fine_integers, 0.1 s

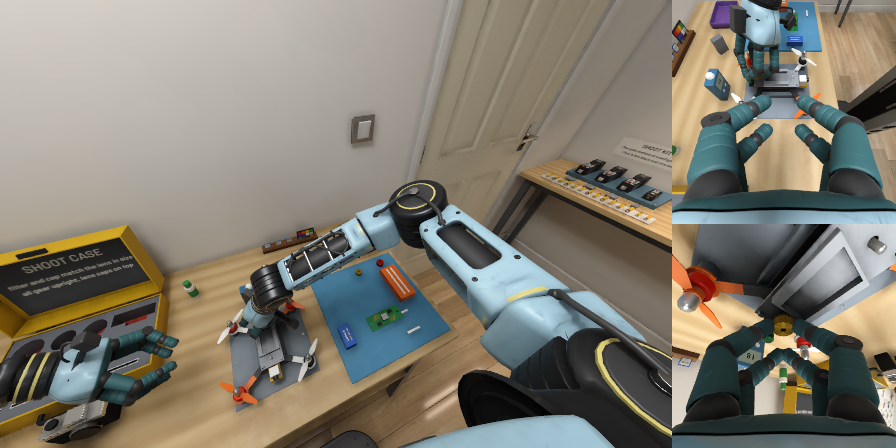R 464 34 883, 30 27 -91, -66 75 1, 16, tips 19 -17 130, 19 16 130, -19 4 130, -19 -6 130. L 392 192 992, -1 -79 -62, -100 2 0, 26, tips 19 21 131, 19 -21 131, -19 -21 131, -19 21 131. Base. Camera 128 -35 1460, 68 -32 -67, -42 -91 0
46385,3366,88268,-9699,25697,2125,1608,1909,-1664,12992,1857,1563,13004,-1857,396,13042,-1857,-633,13029,39228,19225,99155,16571,-16967,8128,2551,1858,2079,13122,1857,-2092,13112,-1857,-2107,13106,-1857,2083,13096,0,0,0

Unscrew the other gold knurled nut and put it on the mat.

46479,3505,88192,-9716,25660,2129,1715,1911,-1873,12997,1857,1767,13006,-1857,602,13045,-1857,-838,13031,39266,19242,99131,16570,-16964,8127,2546,1858,2102,13128,1857,-2060,13141,-1857,-2081,13146,-1857,2139,13119,-8,15,0
